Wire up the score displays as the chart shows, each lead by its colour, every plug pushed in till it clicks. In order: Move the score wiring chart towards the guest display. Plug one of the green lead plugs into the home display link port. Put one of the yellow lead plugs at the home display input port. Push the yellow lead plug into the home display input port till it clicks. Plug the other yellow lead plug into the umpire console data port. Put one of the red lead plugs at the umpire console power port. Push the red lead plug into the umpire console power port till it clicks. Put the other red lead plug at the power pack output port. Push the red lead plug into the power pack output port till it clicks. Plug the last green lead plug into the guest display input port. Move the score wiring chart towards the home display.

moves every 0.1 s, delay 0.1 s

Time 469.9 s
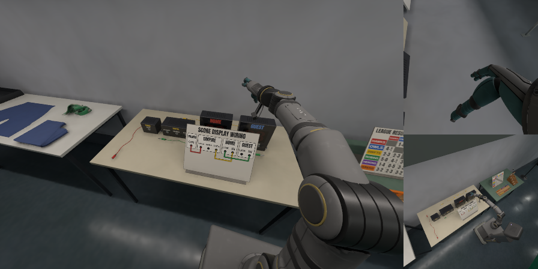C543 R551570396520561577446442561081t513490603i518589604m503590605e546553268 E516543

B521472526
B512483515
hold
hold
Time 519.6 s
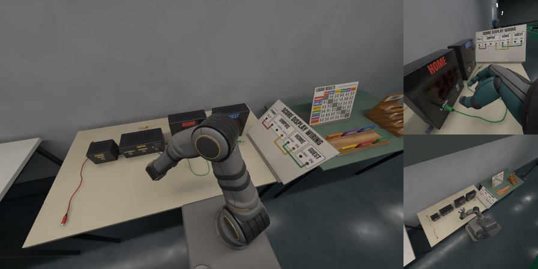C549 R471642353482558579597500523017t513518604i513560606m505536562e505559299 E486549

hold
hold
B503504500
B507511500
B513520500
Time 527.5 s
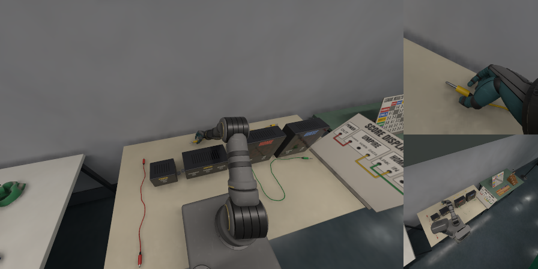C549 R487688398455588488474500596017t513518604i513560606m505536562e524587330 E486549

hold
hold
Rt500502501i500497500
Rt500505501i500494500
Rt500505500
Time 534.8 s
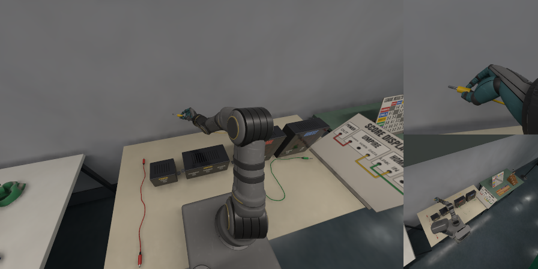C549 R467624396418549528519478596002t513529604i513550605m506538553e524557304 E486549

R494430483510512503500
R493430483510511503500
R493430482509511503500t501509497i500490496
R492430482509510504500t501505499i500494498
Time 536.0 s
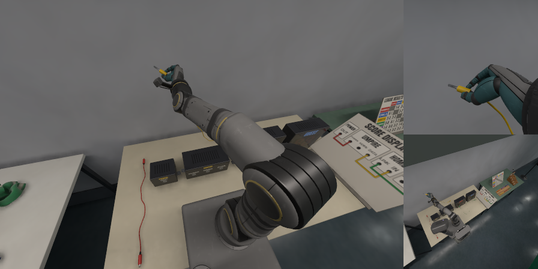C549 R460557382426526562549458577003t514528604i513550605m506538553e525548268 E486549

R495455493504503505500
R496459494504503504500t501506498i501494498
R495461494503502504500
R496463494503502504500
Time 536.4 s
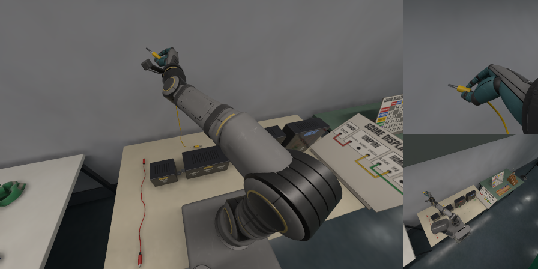C549 R458543379427520565553457573003t514529604i513551605m506538553e525548267 E486549

R495463493502501504500
R496463493502501504500
R495463493502501504500
R495462493502501504500
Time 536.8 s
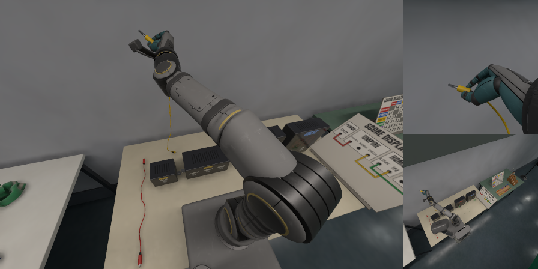C549 R456531377427515566556458571003t514529604i513551605m506538553e525548266 E486549

R494459492502500505500
R494454490501499505500
R494449488501498506500t499507498i501492498
R493444486500497507500t500509497i502490497
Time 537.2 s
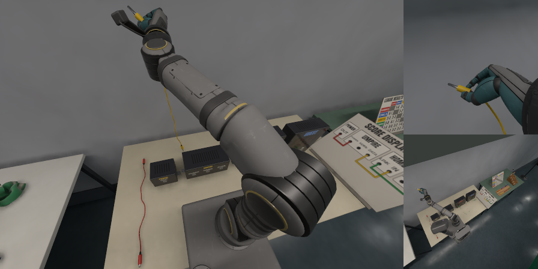C549 R454517374426510566558460571003t514529604i513551605m506538553e524548268 E486549

R492441485500495508500t500511496i502489496
R492442485499494508500t501513496i502487495
R493448487499494507500t501514495i502486494
R496460490499495506500t501515494i502485494
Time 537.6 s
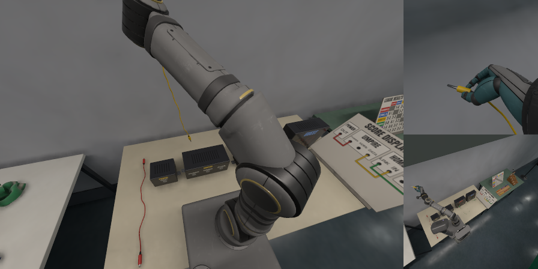C549 R451498368422504562557466575002t514529604i514550605m506538553e522548274 E486549

R497472493500496504500t501516494
R499484497
hold
Rt501510497i502490497
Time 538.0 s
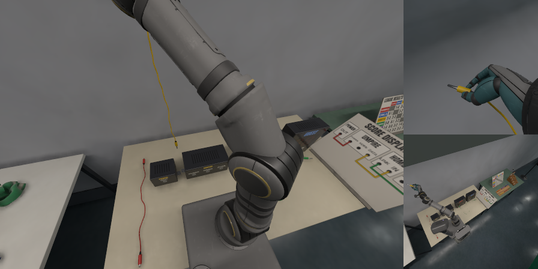C549 R450491366419502559556468577002t513529604i513550605m506538553e521548278 E486549

Rt501506498i501494498
hold
hold
hold
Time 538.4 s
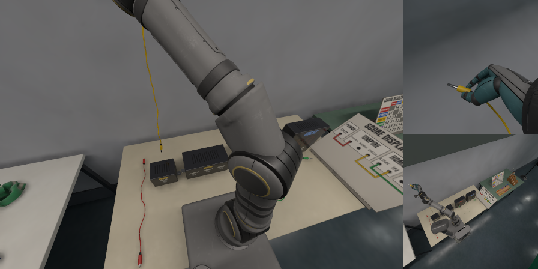C549 R450491366419501559556468577003t514528604i513550605m506538553e521548278 E486549

R501500501499500500500
hold
hold
hold
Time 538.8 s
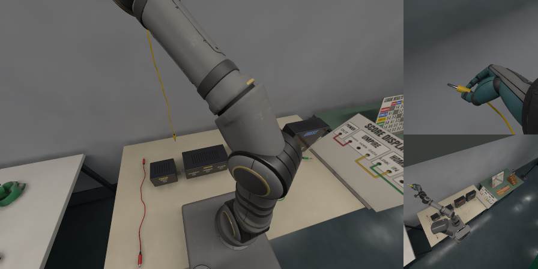C549 R450491366419502559556468577003t514529604i513550605m506538553e521548278 E486549

hold
hold
hold
B497500500
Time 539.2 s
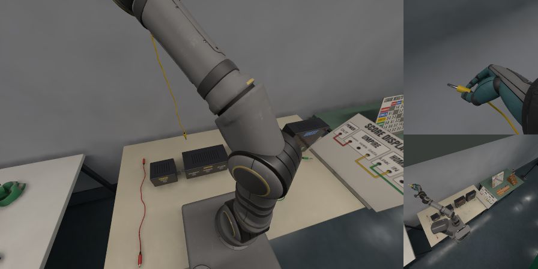C549 R450491366419502559556469577003t514529604i513550605m506538553e521548278 E486549

B488500500
R502499500 B477500499
B465501499
B455501499
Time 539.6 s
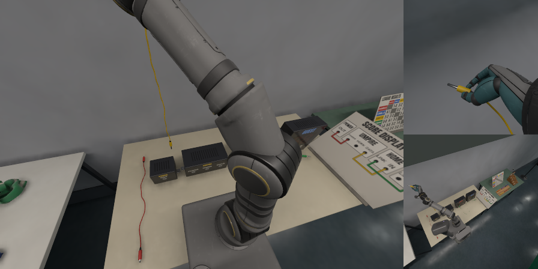C549 R450491366419502559556469577003t514529604i513550605m506538553e521548277 E486549

B446501499
B439500499
B433501499
B429501498
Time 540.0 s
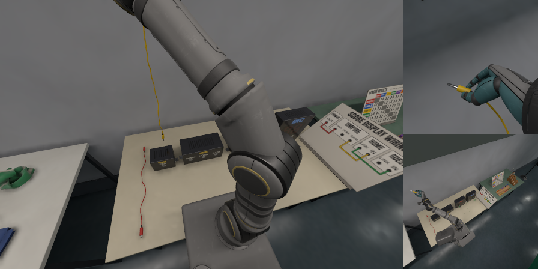C549 R450491366419502559556469577003t514529604i513550605m506538553e521548277 E486549

B427501498
B427501498
B428501499
B432501499
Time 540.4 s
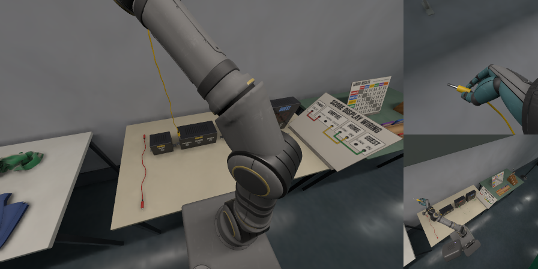C549 R450491366419502559556469577003t514529604i513550605m506538553e520548278 E486549

B437501499
B444501499
B453500499
B463500499
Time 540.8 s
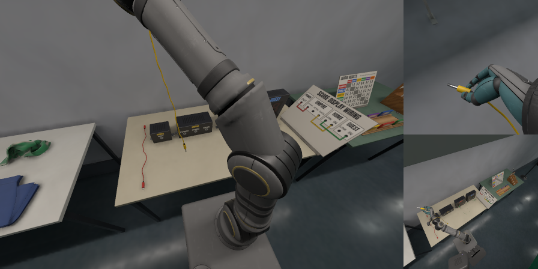C549 R450490366419502559556468577003t514529604i513550605m506538553e520548279 E486549

B474500499
B485500500
hold
hold
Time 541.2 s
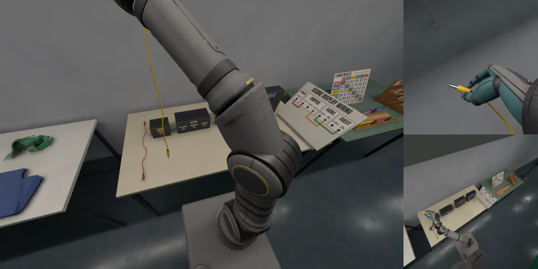C549 R450491367419502559556468577003t514528604i513550605m506538553e520548279 E486549

hold
hold
hold
hold
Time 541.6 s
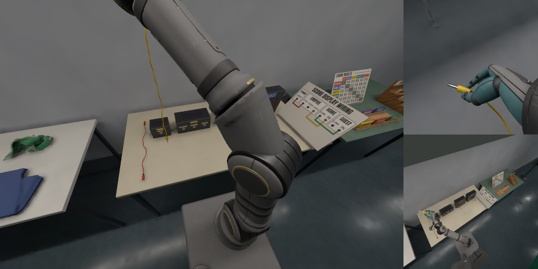C549 R450491366419502559556469577003t514529604i513550605m506538553e521548278 E486549

hold
hold
hold
hold
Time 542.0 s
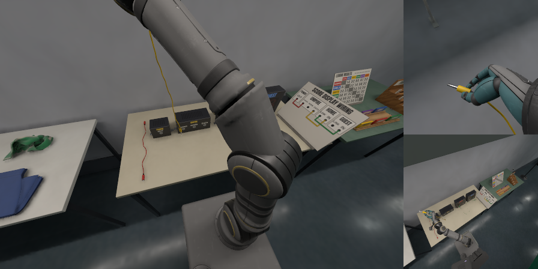C549 R450491366419502559556469577003t514529604i513550605m506538553e521548278 E486549

hold
hold
hold
hold
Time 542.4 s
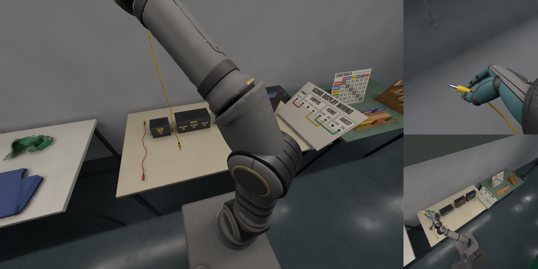C549 R450491366419502559556469577003t514529604i513550605m506538553e521548278 E486549

hold
hold
hold
Rt500506499
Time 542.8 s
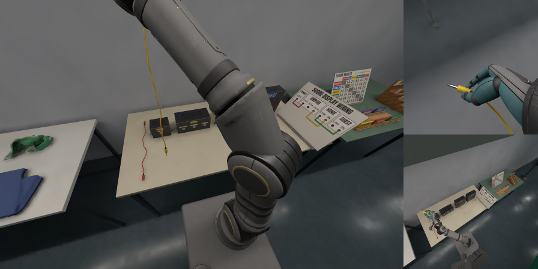C549 R450491366419502559556469577003t514528604i513550605m506538553e521548278 E486549

hold
hold
hold
hold
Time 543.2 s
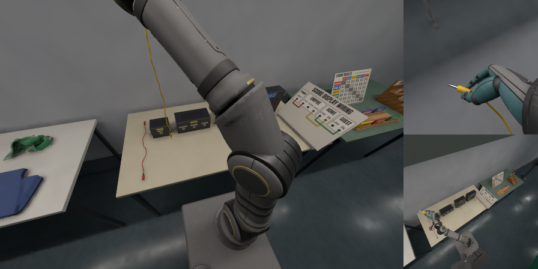C549 R450491366419502559556469577003t513528604i513550605m506538553e521548278 E486549

hold
hold
hold
hold
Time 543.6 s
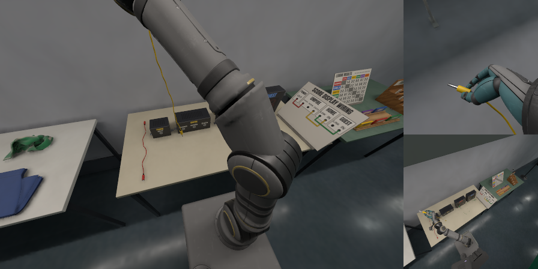C549 R450491366419502559556469577003t513528604i513550605m506538553e521548278 E486549

hold
hold
R494507508499501499500
R487516515497502499500
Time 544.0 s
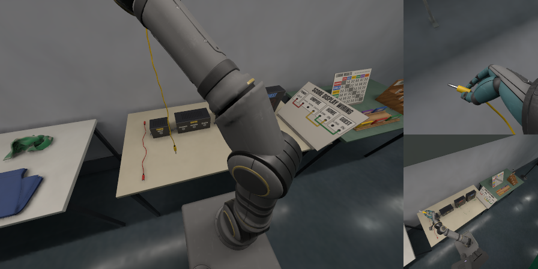C549 R450491367420502559556468577003t513528604i513550605m506538553e520548278 E486549

R481530522495503498500
R480541524493504497500
R486550521491505496500
R492555517490505495500
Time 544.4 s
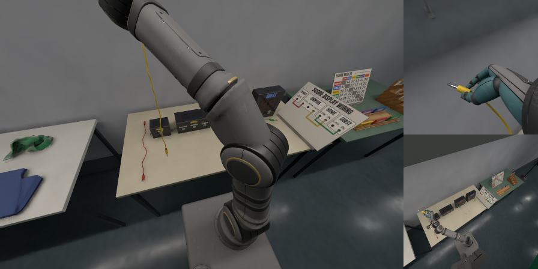C549 R444503373422509562558472576003t513528604i513550605m506538553e518549282 E486549

R500556512490506495500
R505554509490506496500t500509497i501492498
R510549506491505496500t500511496i501491497
R513544504492505497500t501513495i502489496
